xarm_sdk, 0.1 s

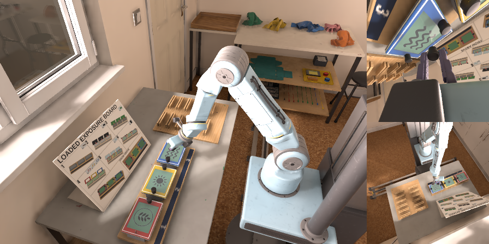R 523 -38 851, 50 1 -87, 43 86 26, 20. Base. Camera 244 689 1665, 24 -72 -65, -95 -30 -1
arm.set_servo_cartesian([523.0, -38.2, 851.0, 163.6, 25.1, 146.2])
arm.set_gripper_position(239)
base.move(0.0, 0.0, 0.0)

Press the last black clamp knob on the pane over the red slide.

arm.set_servo_cartesian([526.5, 29.6, 850.6, 166.1, 18.6, 143.6])
arm.set_gripper_position(0)
